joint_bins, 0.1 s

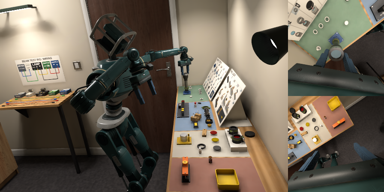R joints 101 74 -64 127 -80 109 -118, 355 -308 362, 28 -4 -96, -14 -99 0, 110. L joints 52 90 -51 60 -91 92 107, 322 704 192, -1 0 -100, -69 -73 0, 46. Torso joints 440. Base. Camera 736 -1219 723, -38 86 -34, 93 35 -14

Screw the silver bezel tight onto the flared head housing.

128 128 128 128 128 128 128 255 127 128 129 128 128 128 88 93 128 128 128 128
